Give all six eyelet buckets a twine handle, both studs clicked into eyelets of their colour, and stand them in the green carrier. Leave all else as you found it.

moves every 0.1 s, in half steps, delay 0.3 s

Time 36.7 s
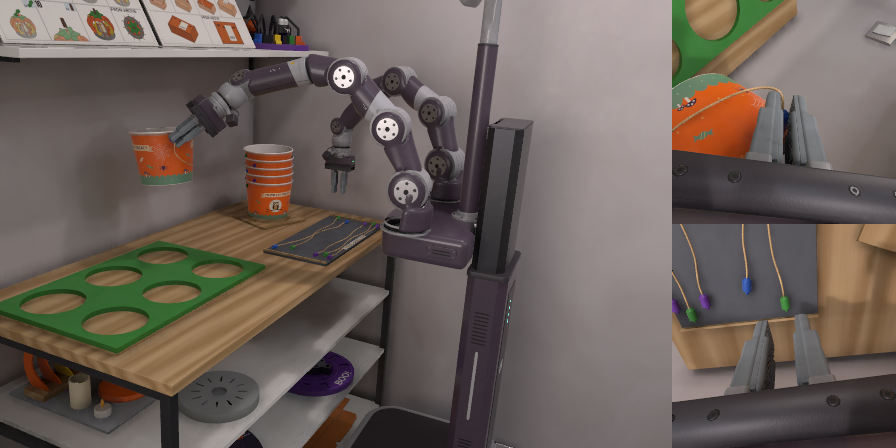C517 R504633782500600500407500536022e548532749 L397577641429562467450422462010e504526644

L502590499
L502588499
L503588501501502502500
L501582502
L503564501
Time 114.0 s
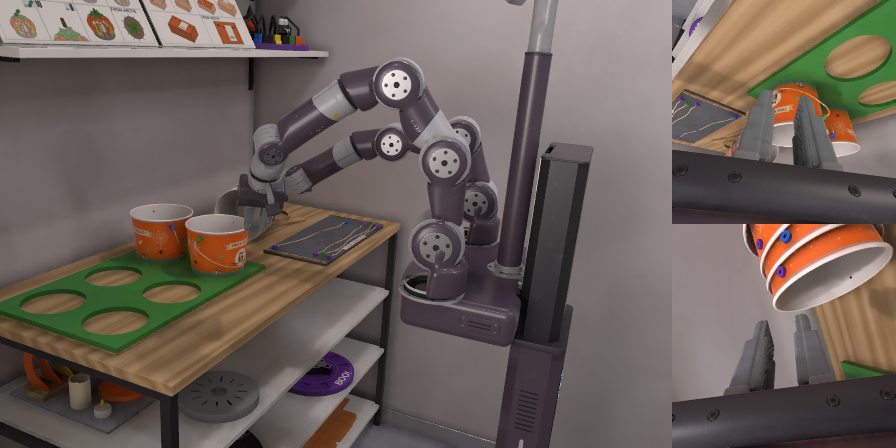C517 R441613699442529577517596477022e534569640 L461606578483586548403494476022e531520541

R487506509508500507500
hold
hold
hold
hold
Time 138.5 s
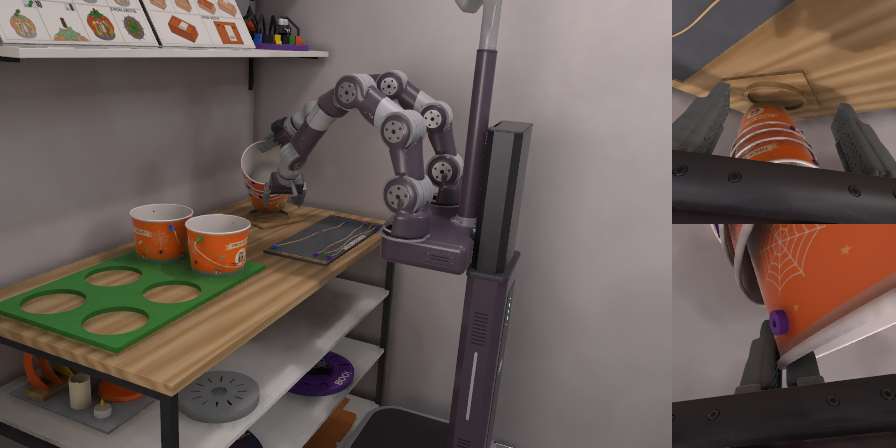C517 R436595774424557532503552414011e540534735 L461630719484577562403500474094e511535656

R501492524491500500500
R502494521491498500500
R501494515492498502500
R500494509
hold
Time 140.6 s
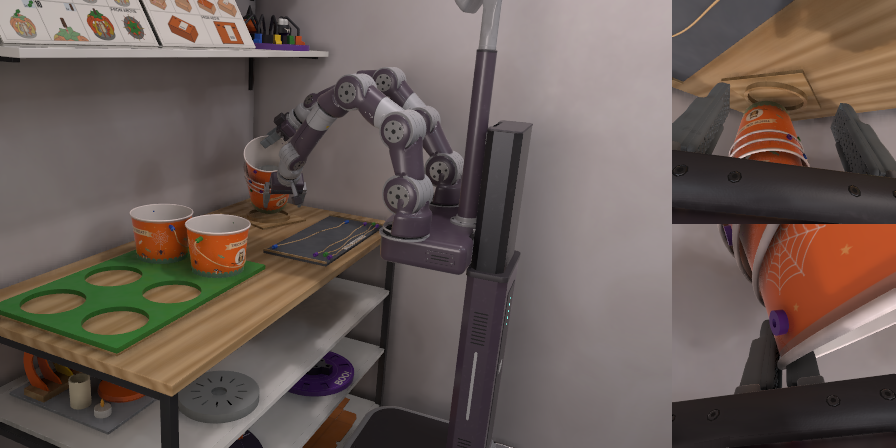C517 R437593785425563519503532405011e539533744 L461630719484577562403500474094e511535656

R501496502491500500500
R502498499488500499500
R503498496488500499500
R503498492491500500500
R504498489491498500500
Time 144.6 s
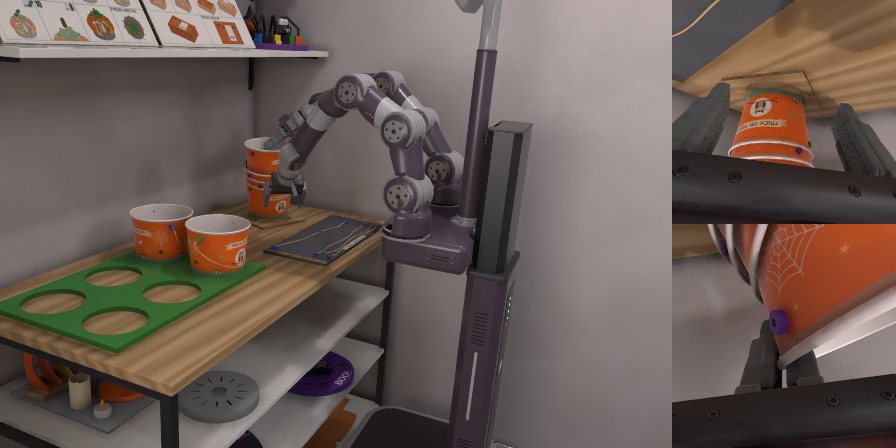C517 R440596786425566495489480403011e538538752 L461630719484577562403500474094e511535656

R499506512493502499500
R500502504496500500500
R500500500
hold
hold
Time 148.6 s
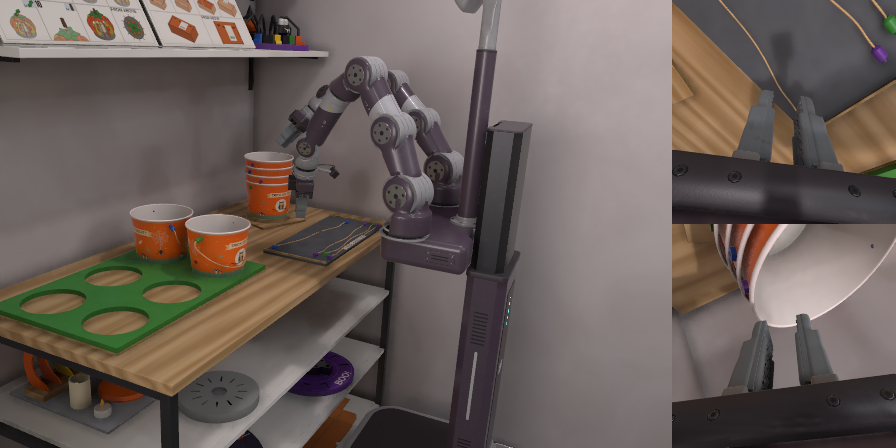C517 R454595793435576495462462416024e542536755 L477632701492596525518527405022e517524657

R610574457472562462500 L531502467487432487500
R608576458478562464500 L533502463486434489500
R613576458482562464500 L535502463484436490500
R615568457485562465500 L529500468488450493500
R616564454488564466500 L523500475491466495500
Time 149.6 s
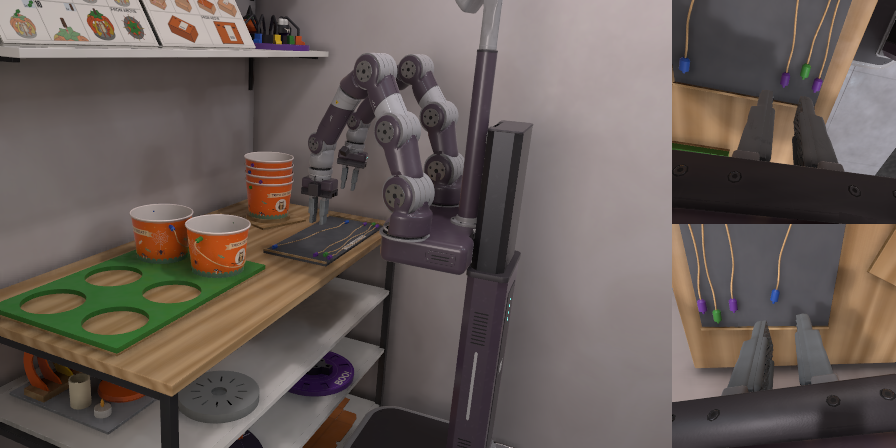C517 R515628771492600500404492526024e558522741 L491634687500600500592500460022e522522657

hold
hold
R501498497
hold
hold
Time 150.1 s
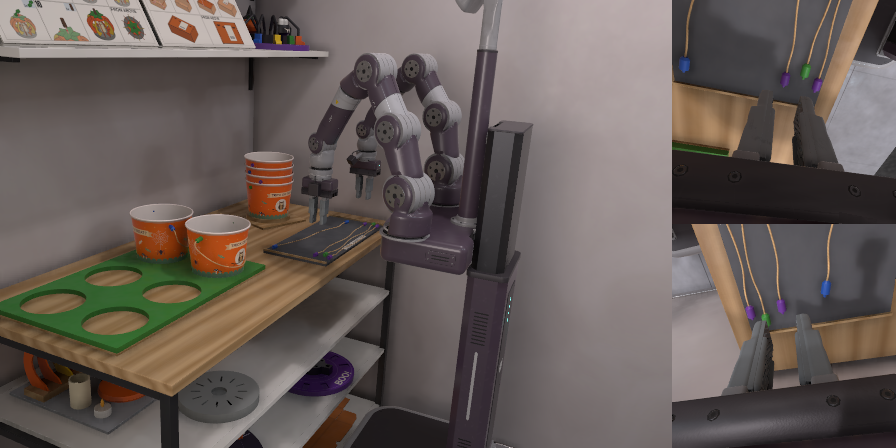C517 R526632767500600500409500541024e561522739 L491634687500600500592500461022e522522657

R505524497500500500494 L504524498502500499494
R508550498 L504552500
R509572500 L504572500
R509580500503502501500 L506580499500502500500
R506574499 L504574500
R504560498 L504560498
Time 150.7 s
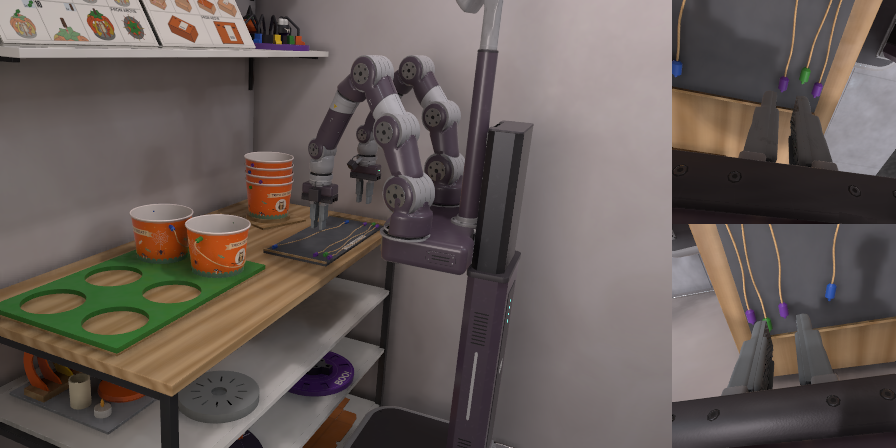C517 R527638767500600499409501541024e558524742 L491639687500600500592500461016e519524659

R504538498 L502538499
R503522496 L502522499
R501508497 L503510496
hold
hold
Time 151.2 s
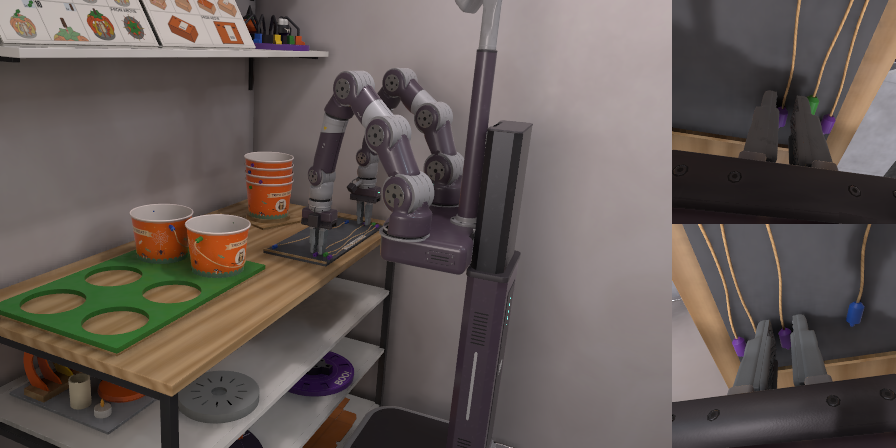C517 R528656767500600500409500542018e548534750 L492657687500600500592500460016e510534669

hold
hold
R502498499500500500482 L502500499500500500484
hold
L502498499
hold
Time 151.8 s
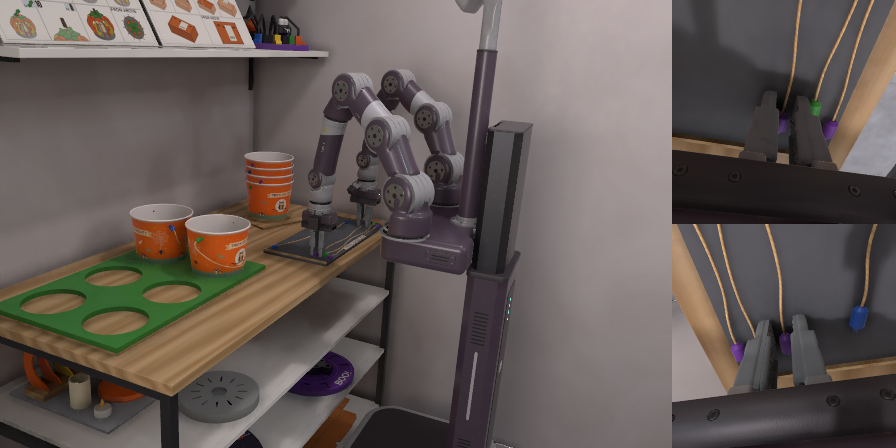C517 R528657767500600500409500542018e547535751 L492658687500600500592500460013e509535670

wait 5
R501490497 L499490498
R500478496 L500478500
R497458490500498500500 L505458506
R493440486500494500500 L507442514501506502500
R483432488504476503500 L501434524503528505500
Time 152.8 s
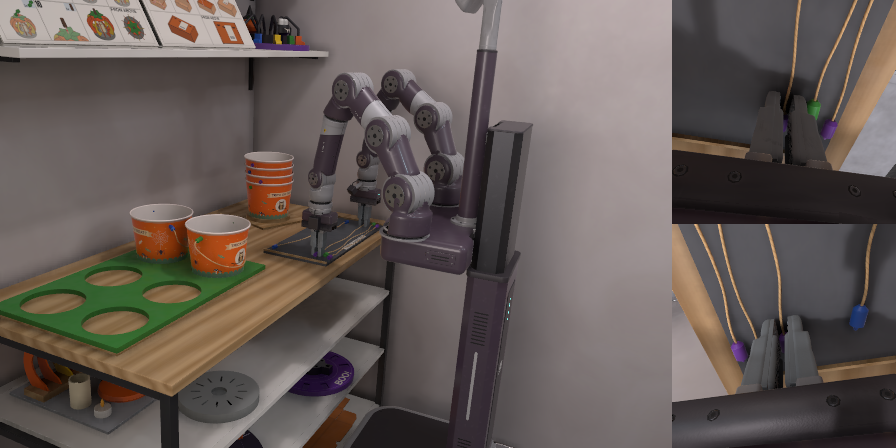C517 R528656767500600500409500542010e548533750 L492657687500600500592500460010e510534669

R475434495505454506500 L490432534502552508500
R470440503509434509500 L478438537504570512500
R463440511512422510500 L469440542505586515500
R462442514513418509500 L469442542504590516500
R462440514516416510500 L468440545503592519500
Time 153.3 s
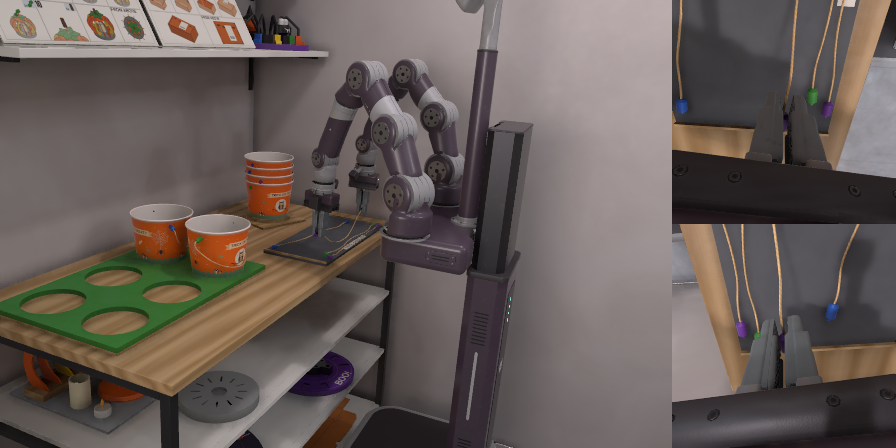C517 R523640765496600504402496518010e557524740 L491641694495600502577505436010e520525663

R461438517518418509500 L467438545500590522500
R460436518521420507500 L463436547496590524500
R458436519523420506500 L461436548495590527500
R457436521525420505500 L461436548495588527500
R460438522529420505500 L460438546493588530500
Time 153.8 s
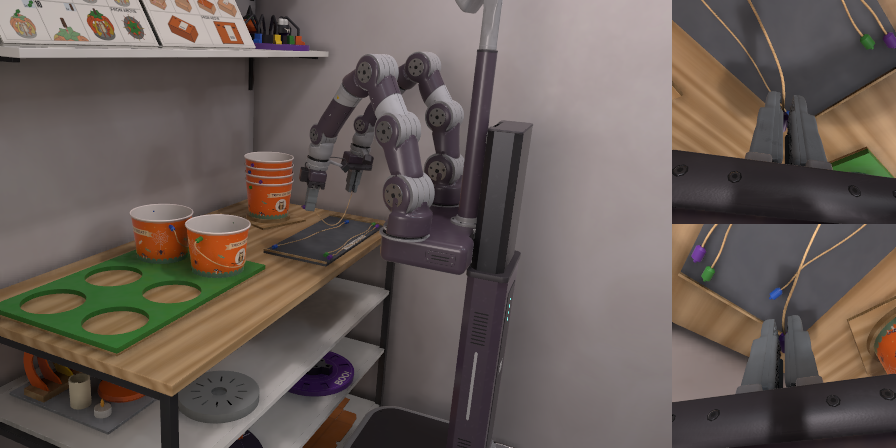C517 R513624769482598510418491443010e565519734 L481625706484598513501514401010e525522659

R460442522531422505500 L460442545490586534500
R460444522533424504500 L460444542486584536500
R461444524537424502500 L460444545485586537500
R461446526538426501500 L457448544484586539500
R461450526540426500500 L456448542483582542500
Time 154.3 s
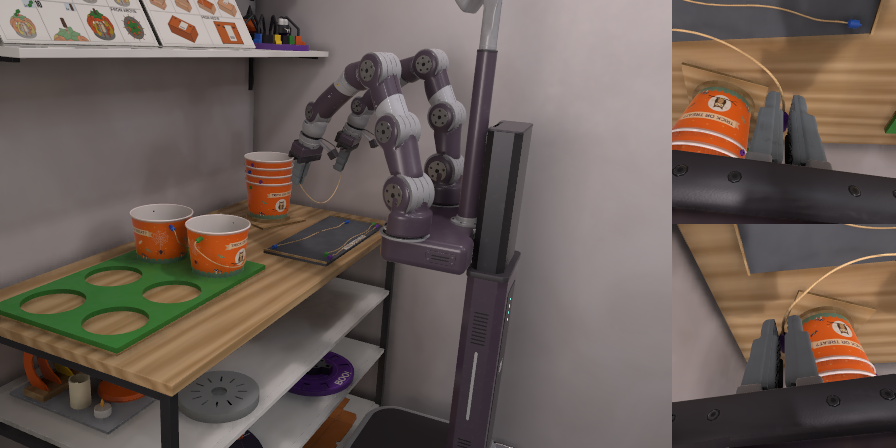C517 R501607775468593517480510403010e568518732 L470608720473593524425495434010e525521659

R462450528544428498500 L456450542479582544500
R463452529546432498500 L455454540479578544500
R458460532542442499500 L449462541482566540500
R449470536535454503500 L442468544487552538500
R436486543525472505500 L434486548496530529500
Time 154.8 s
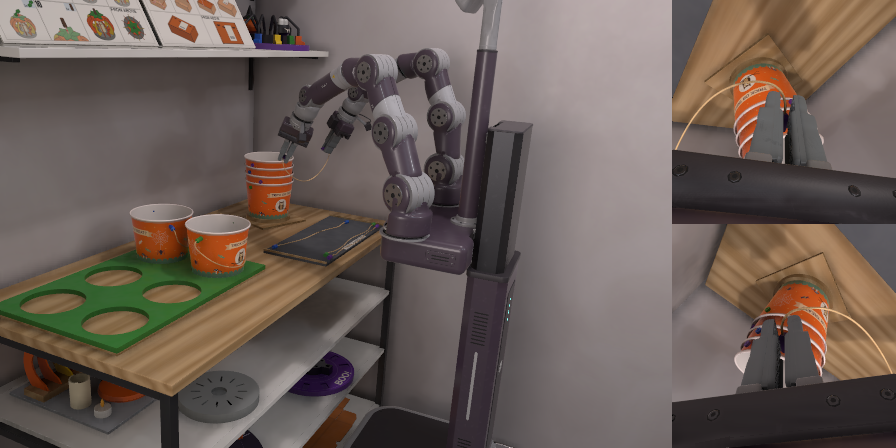C517 R490593783454586523544545423010e568517732 L458595732462586534410457509010e522523662

R428502549516490510500 L427502552505510520500
R427514547512500514500 L429514551510500515500
R433520540510502515500 L436520547510498515500
R444526530510502515500 L450524538510498515500
R458530519510502515500 L464528531512498514500
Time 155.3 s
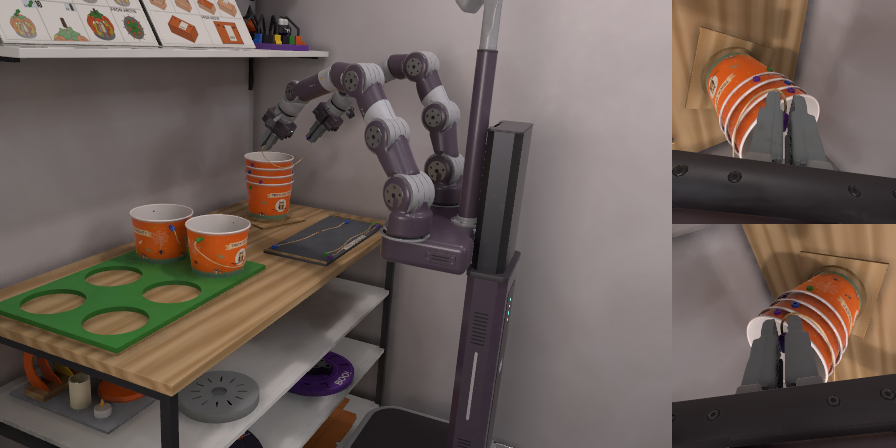C517 R473589795443577529561563452010e557522740 L440591746453577543432437538010e512533671

R473524509509502513500 L478526520510498511500
R487518502504502509500 L491520509506498508500
R496508497502502504500 L498510501
R501502497
hold
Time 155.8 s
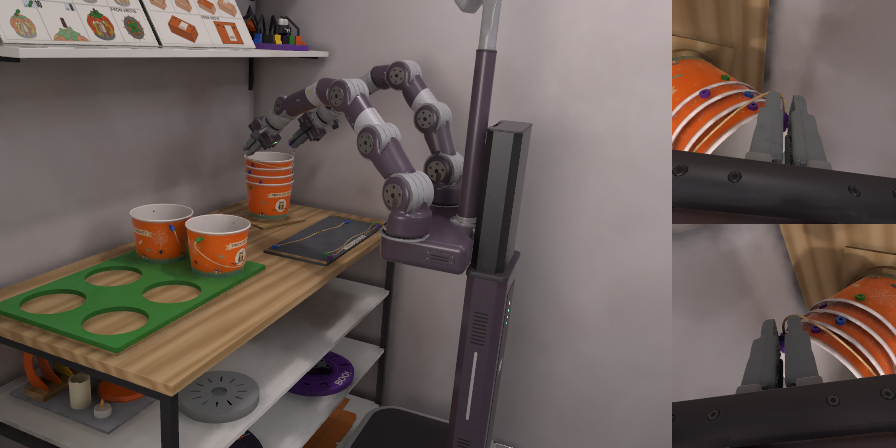C517 R460596802435567535552574456010e549528745 L429598755443567548440427532010e507540677

hold
hold
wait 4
R503524496500502500500
R504548496503506501500
R502546495
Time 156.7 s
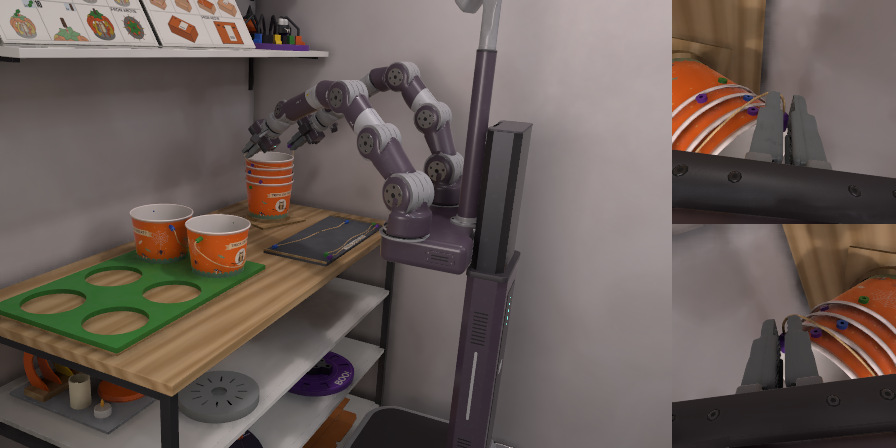C517 R460597802435566536551574456010e549529745 L429599755443566548440426531010e507541677

R499532494500502500500
R496520493
R493510495
R491506495
R493504495
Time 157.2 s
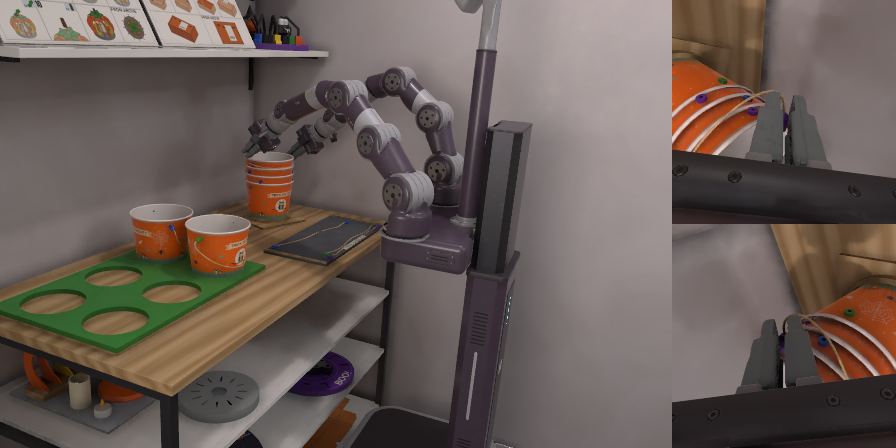C517 R460607801436566538550574455010e546533746 L429599755443566548440426531010e507541677

R496500497
hold
R501498497
hold
hold
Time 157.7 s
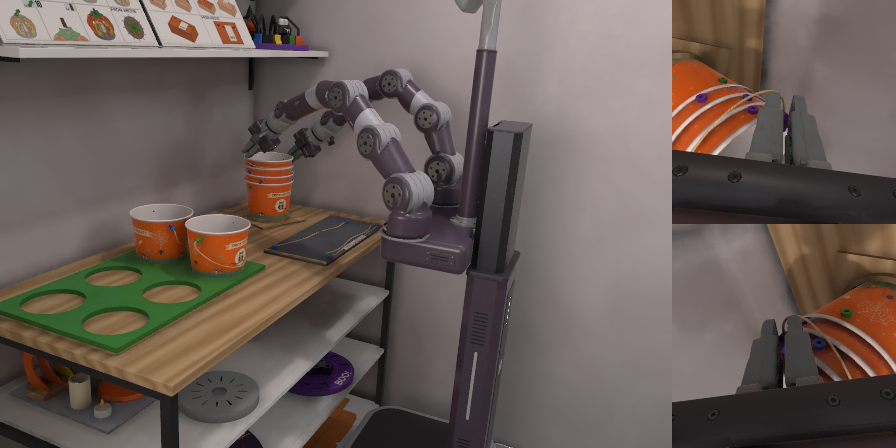C517 R458609800435566538550574455010e545534746 L429599755443566548440426531010e507541677

hold
L499526498502502499500
L498552501502506499500
L497552504
L500534504
L503518505
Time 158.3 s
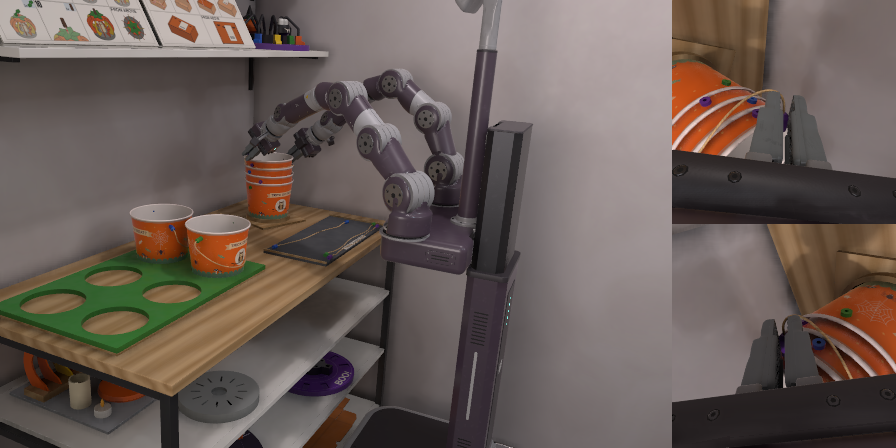C517 R458609800435566538550574455010e544534746 L428605755444566549441426532010e505543678

L503510505
L499506507
L500502509
R499498494 L504498509
R496496488 L512496510
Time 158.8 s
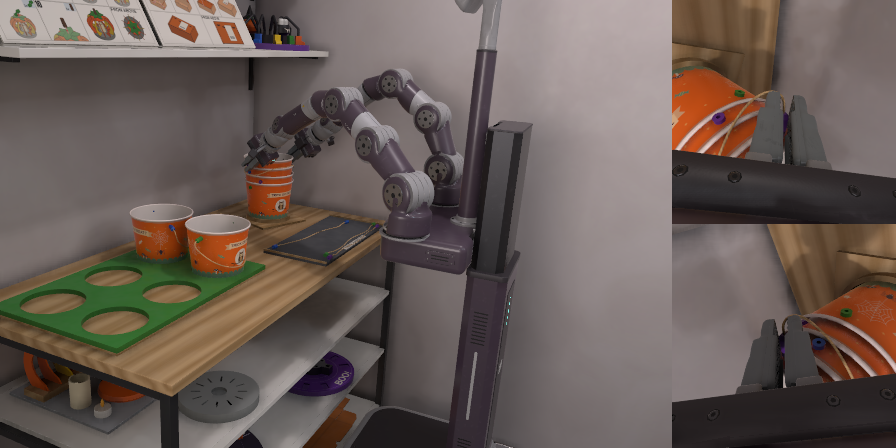C517 R458609800435566538550574455010e544534746 L428611758444566550441426532010e504546681

R495496485 L515496513
R492496484 L515494513
R492496484 L514496511
hold
hold
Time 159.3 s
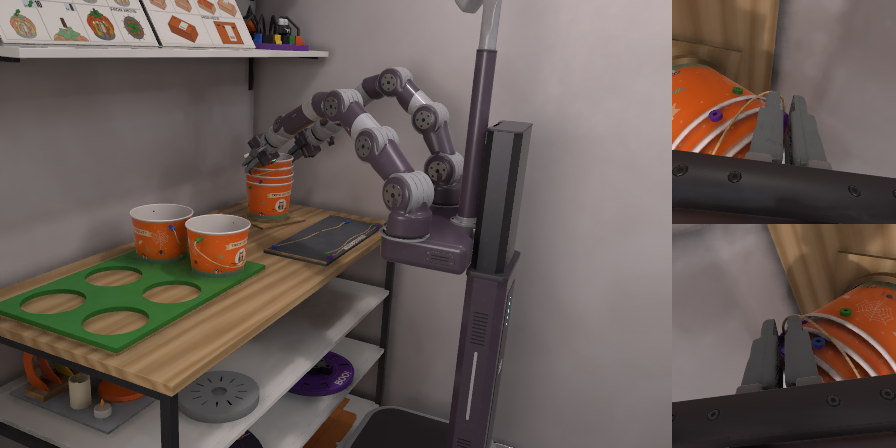C517 R458609800436566539549575455010e544533746 L429611760444567549440426532010e504547682

hold
hold
hold
R496496493 L505498502
R499498498 L503498496
R502498499 L502498495
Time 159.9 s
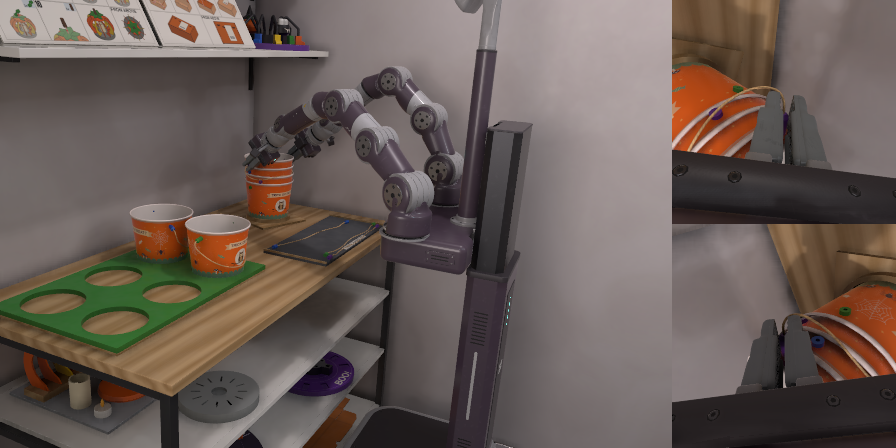C517 R458609800436566540549575455010e544532746 L429611759443567548440426532010e504547682

hold
hold
hold
hold
R503498501500500500512
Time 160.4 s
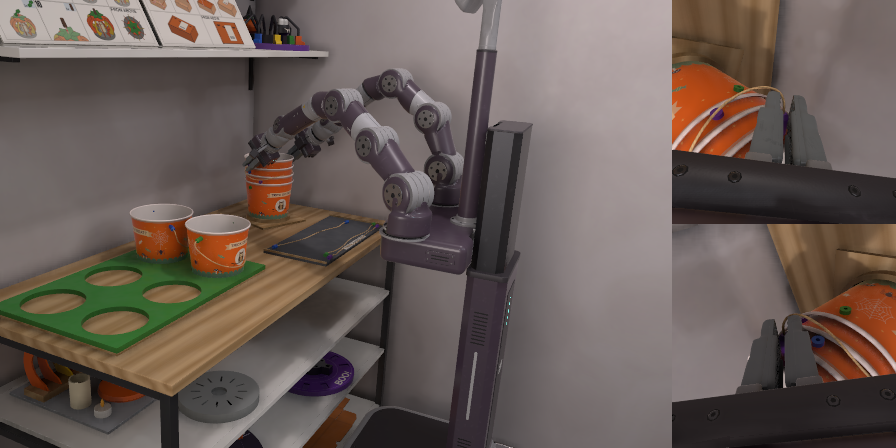C517 R458609800435566538550574455010e544534746 L429611759444566550441426532010e504547681

R502498499
hold
R503498496
hold
hold
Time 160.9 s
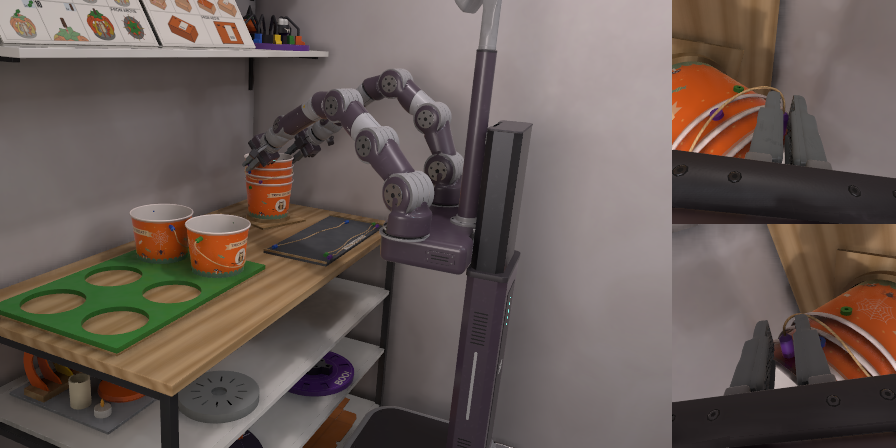C517 R457609800435566538550574455022e544534746 L429611759444566550441426532010e504547681

L502498499
R507494496
R514488493
R533474490 L503490496
R555458489 L503478496
R559454489 L503456496
R549464491 L503436496
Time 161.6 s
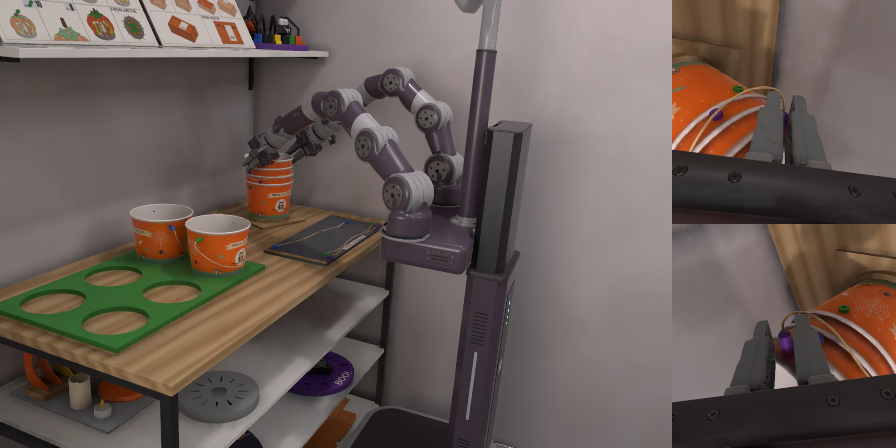C517 R460607799436566538550574455022e546533745 L429611759444567550441426532010e504547681

R531480496 L501420497
R513492498 L501408497
L501412497
L501426497
L500450496
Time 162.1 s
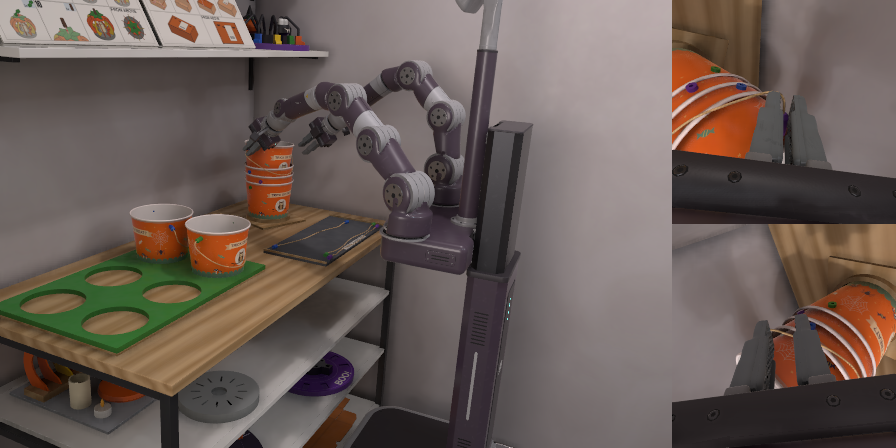C517 R471599798435566538550574455022e557527740 L429595759444566550441426532010e506543679

hold
L501496497
hold
hold
hold
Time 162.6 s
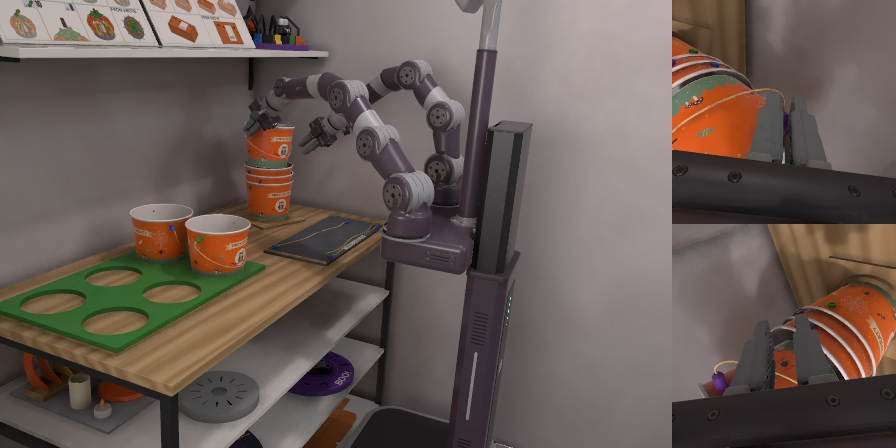C517 R471598798435566538550574455022e557527740 L429582759444566550441426532010e507541678

L503496496
R506500495495506503500 L503490496
R512506492484516504500 L503480496
R520514486467532505500 L500466491502498499500
R528524480451550509500 L496454484502496499500
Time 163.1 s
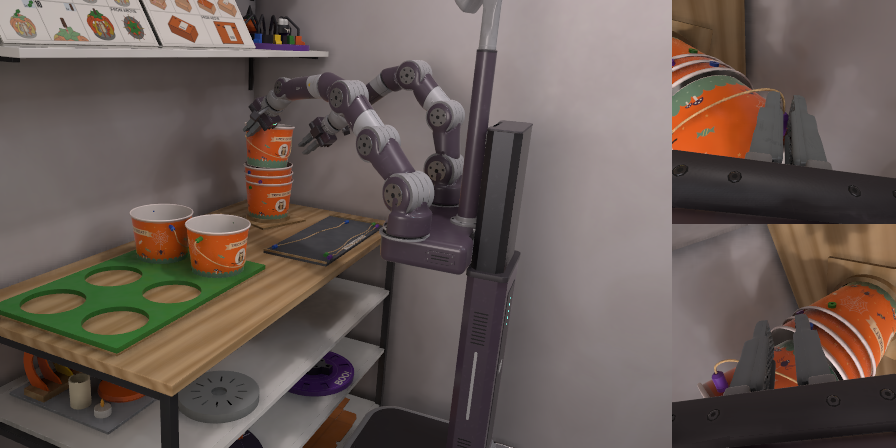C517 R471599797436566538548574453022e558526740 L429581759444566550441426532010e507541678

R534530474441562511500 L488458461500492500500
R536530473438570510500 L477472427500486500500
R538528472439576508500 L467486398500480500500
R538528472441578507500 L461494381500476500500
R538530472445580505500 L459500375499474498500
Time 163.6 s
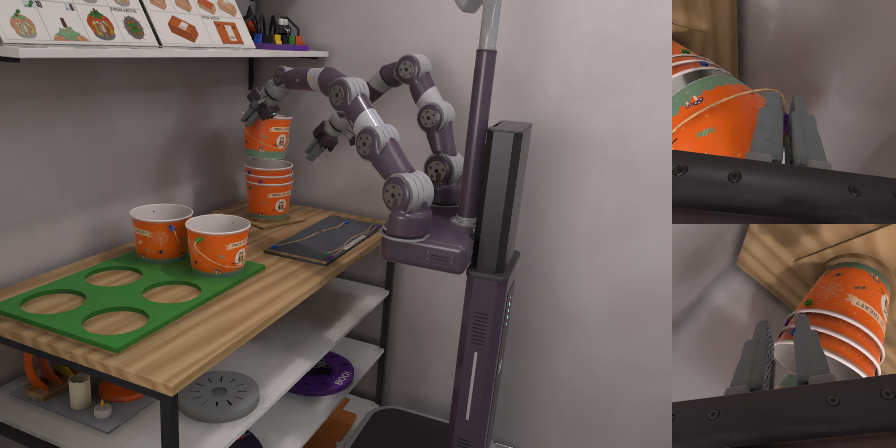C517 R478605793445577534517549414022e557522740 L427573754442566547439426529010e507539676

R538532472448582503500 L460502375499474498500
R539532472452584502500 L460502375497474499500
R541530471455586500500 L460500375498474501500
R541530471459588498500 L461500376500474500500
R539530472462588494500 L461500376500474500500
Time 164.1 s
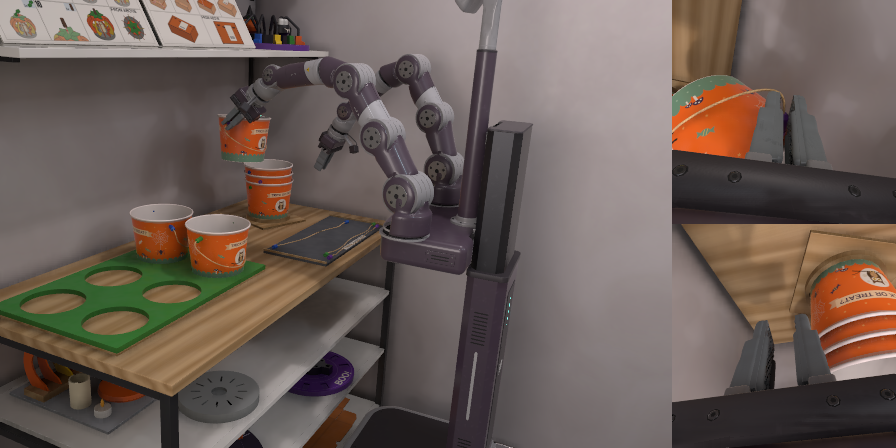C517 R489614786465591523440497420022e556522740 L415572718433567532434426514010e510528659

R541532471465590493500 L460502375497474499500
R543532470469592491500 L459502375497474499500
R547534468474592488500 L460502375500474500500
R551538464477590485500 L460504375500474500500
R549536464481580485500 L463506376498474501500
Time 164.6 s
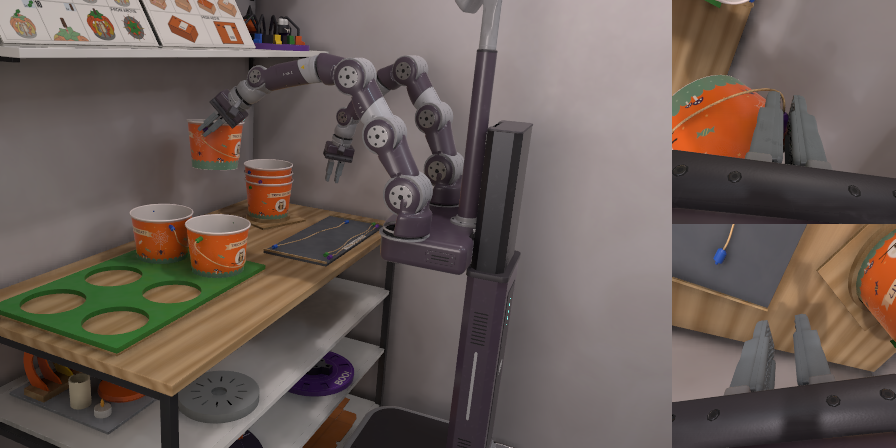C517 R500623778485598510401485497022e554524741 L403573685427567515432427498010e509525649

R540528473488560488500 L462506378498474501500
R527518482493536495500 L461506376498474501500
R513508491496516497500 L460504375498474501500
L462506374500474500500
L463506376500474500500
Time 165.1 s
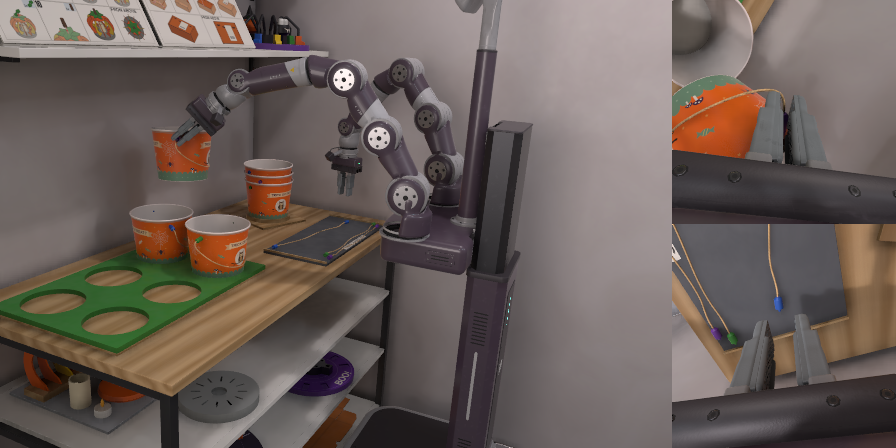C517 R511632771499600501417499556022e552526743 L394575655426567500434427484010e505526642

L464506377498474501500
L463504376498474501500
L466508381498476501500
L467514387499476503500
L474528410499480503500
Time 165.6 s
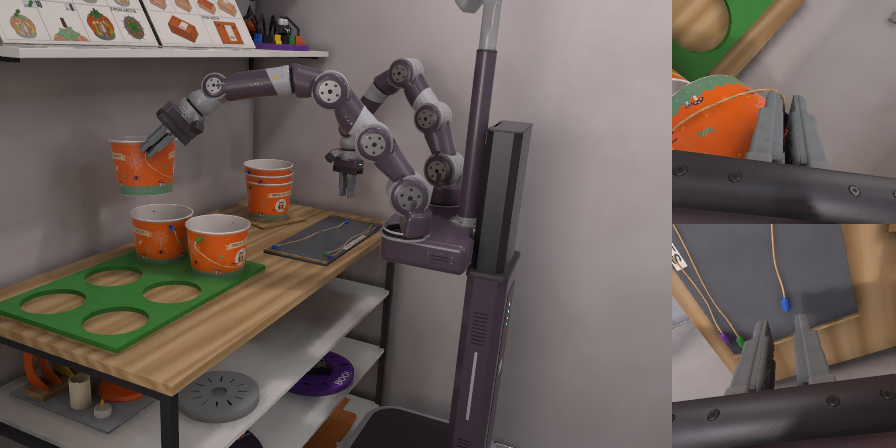C517 R511632770500600500419500559022e552526743 L383577621429568482439427469010e495533633

L485552447498488501500
L494570479
L499582494
L502586499
L501586502
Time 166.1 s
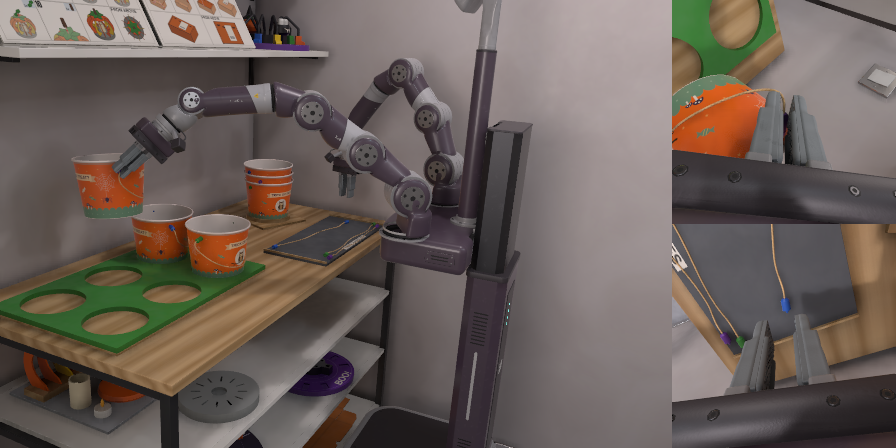C517 R511632770500600500419500559022e552526743 L376589598433568470444427460010e484545624

L502586504
L504586503
L503572501
L503552501
L503528501
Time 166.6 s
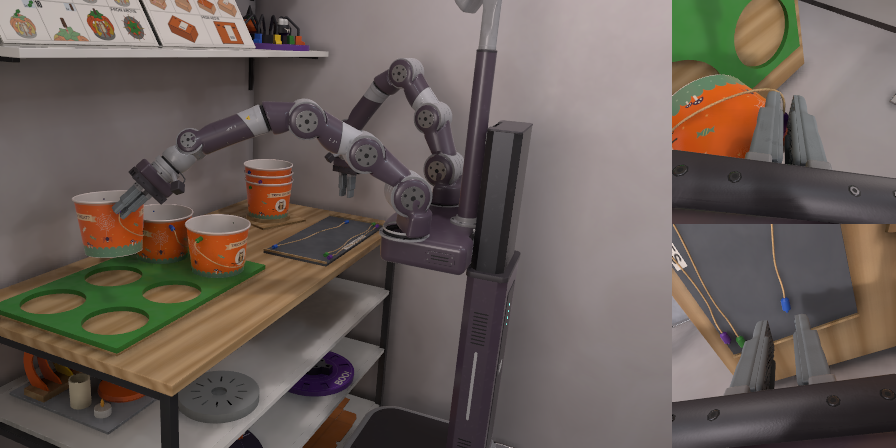C517 R511632770500600500419500559022e552526743 L376613598433568470444427460010e481551624

L503510501
hold
hold
hold
hold
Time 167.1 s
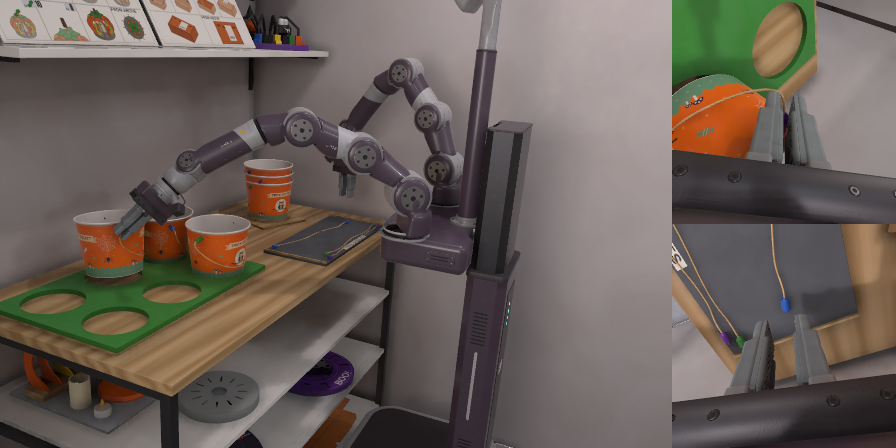C517 R511632770500600500419500559022e552526743 L376621598433568470444427460010e479555623

hold
L504496504
hold
hold
R503500501 L503496501
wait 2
R503498501 L497504508
L490514516
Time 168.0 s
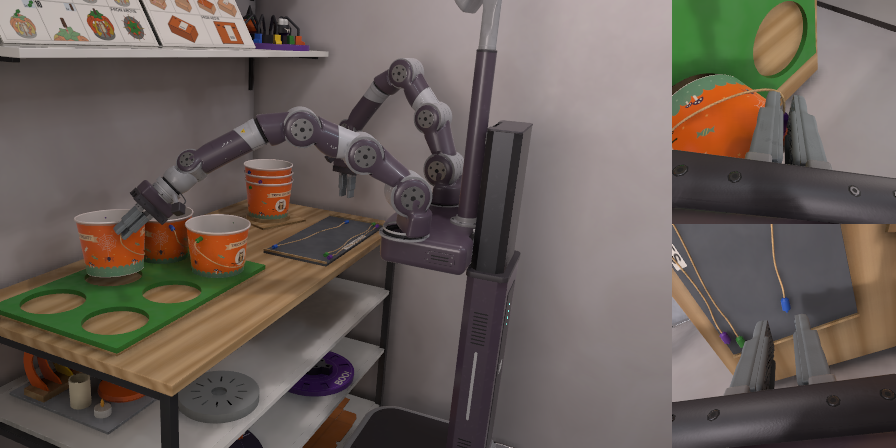C517 R511633770500600500419500559022e552526743 L376621599433568470444427460010e479555624

L489520514
L495520507
L501518502501500502500
L503514501
L507514496
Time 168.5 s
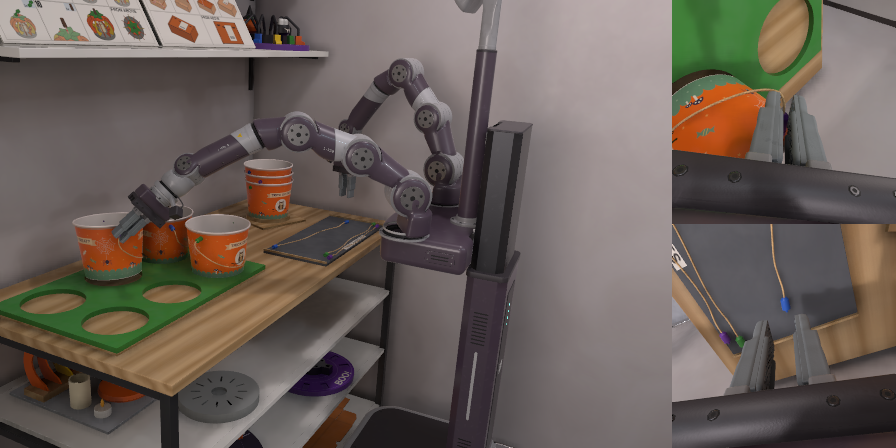C517 R511633770500600500419500559022e552526743 L374625601433568470444427460010e477559625

L511512495
L512510492
L510508493
L507504496
hold
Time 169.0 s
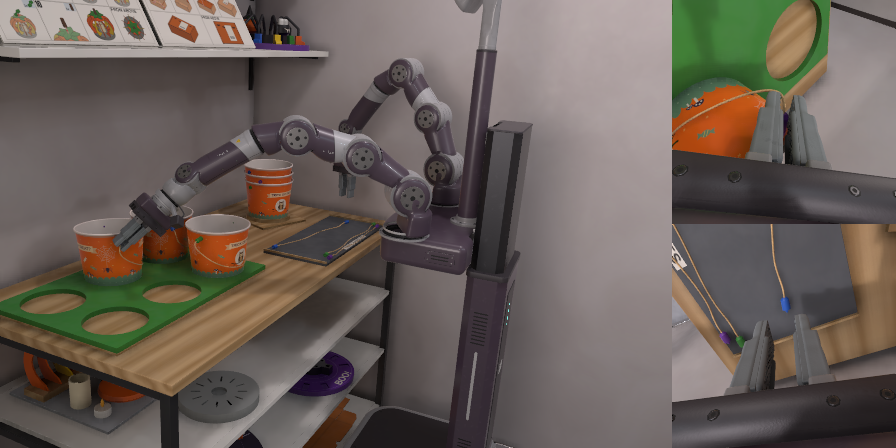C517 R511632770500600500419500559022e552526743 L375630600432567470445427460010e477560624

hold
hold
L503498501498500501512
hold
L503496501
hold
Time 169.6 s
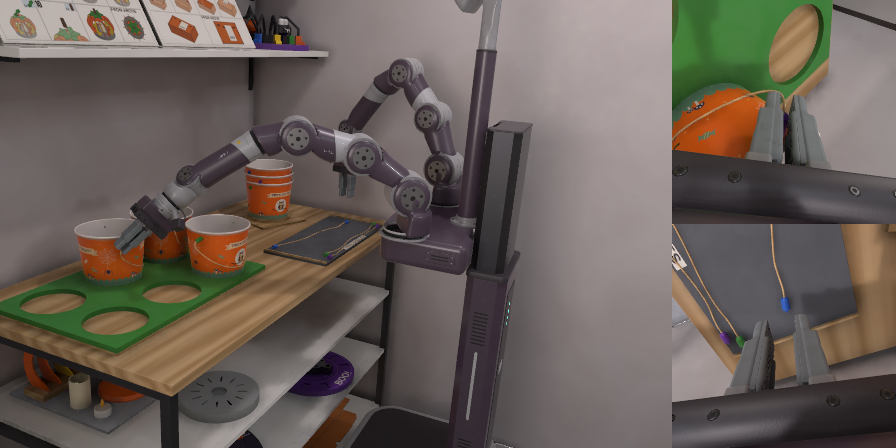C517 R511632770500600500419500559022e552526743 L375631599432567470445427460021e477560624

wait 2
L504496500
L510492502
L517486503
L535472503
L552458506502498499500
L567452518511492499500
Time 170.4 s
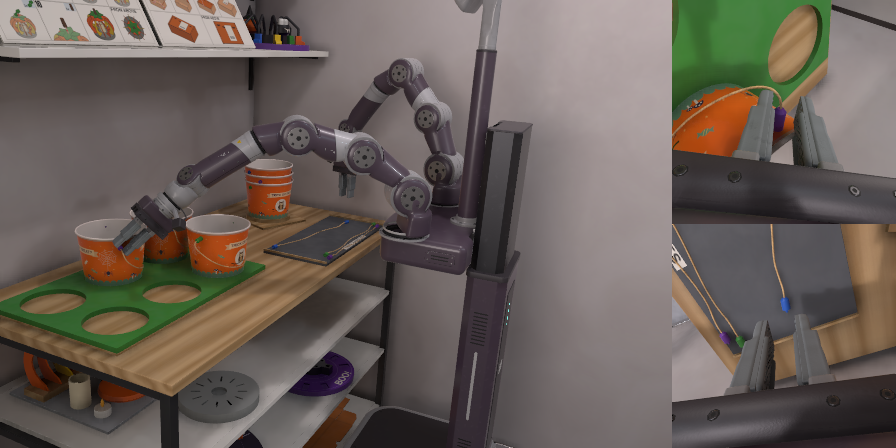C517 R511632770500600500419500559022e552526743 L376630599432567470445427460022e477559624

L577454538524482499500
L580464567544468498500
L579474592561454497500
L579482606568444493500
L579486610568438489500
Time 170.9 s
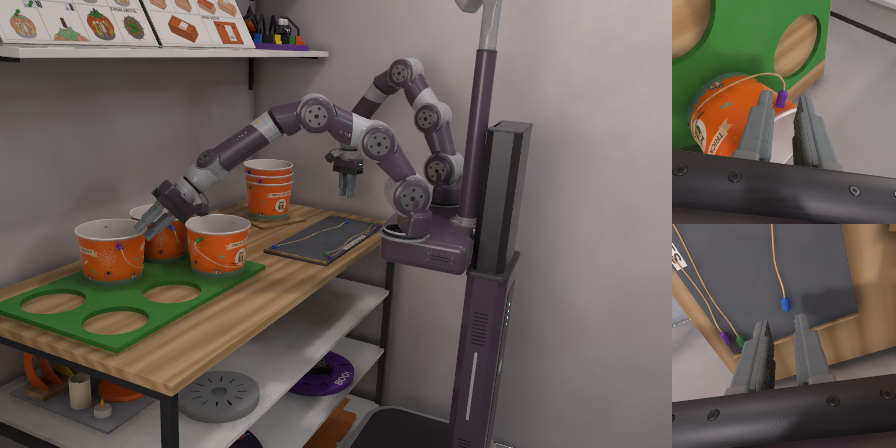C517 R511632770500600500419500559022e552526743 L390620604434569472448430451022e488545626

L582488611564436484500
L582488611558436482500
L582490611551436481500
L583494613547436477500
L584500615539436474500
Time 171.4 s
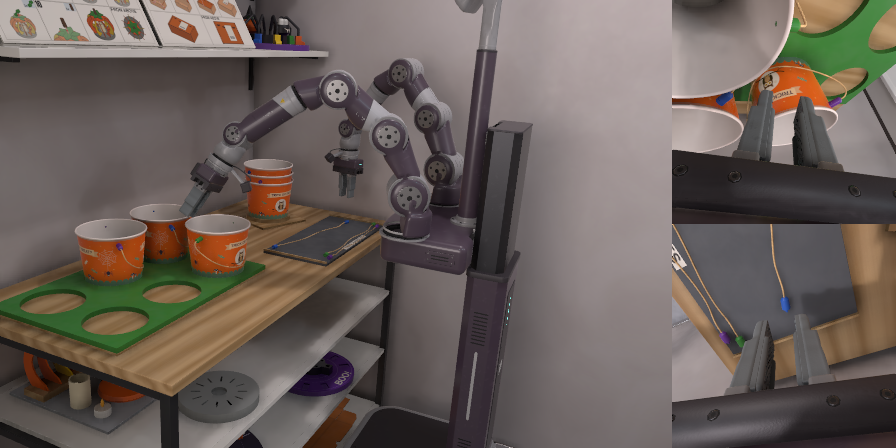C517 R511632770500600500419500559022e551526743 L413614634452587487492481402022e503530637

L584508612533438472500
L583522609527442473500
L579534606519448475500
L576550601513454476500
L573560598509460478500
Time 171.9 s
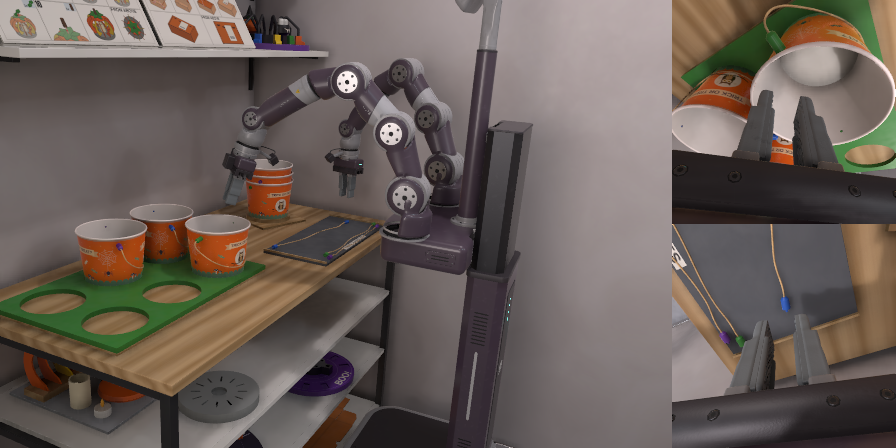C517 R511633770500600500419500559022e551526743 L435615664476597499548511413022e508528646

L572560596506468481500
L570552592503478483500
L556538573501486488500
L536526547501492493500
L520512522
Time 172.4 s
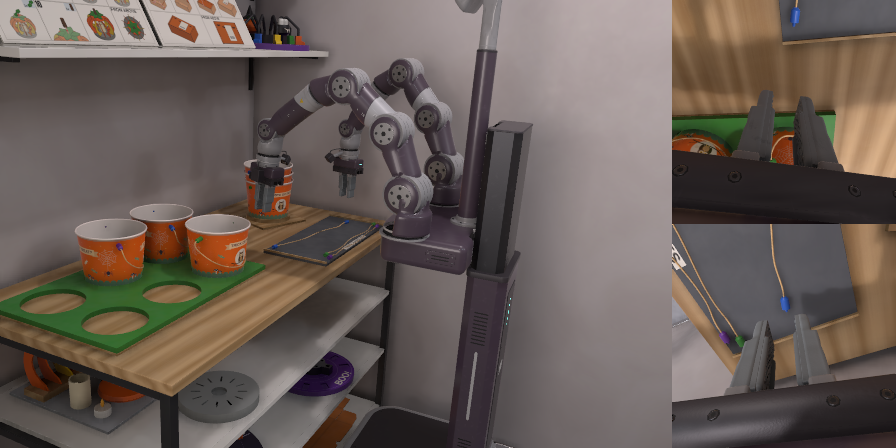C517 R511633771500600500419500559022e552526743 L452627688493600500577505437022e507532657

L508502507
hold
hold
hold
hold
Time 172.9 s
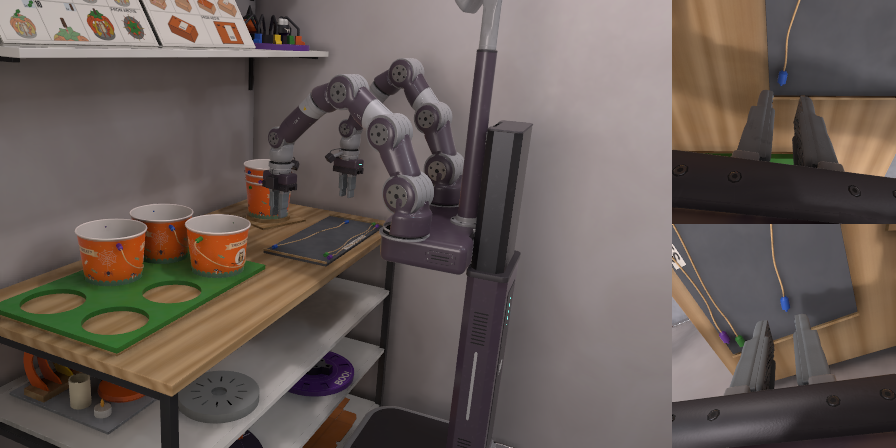C517 R511633771500600500419500559022e552526743 L461633699499600500582501442022e506536664

L498500496
hold
hold
hold
R502524499502500499496 L502524499500500500496
R502550499 L503550501
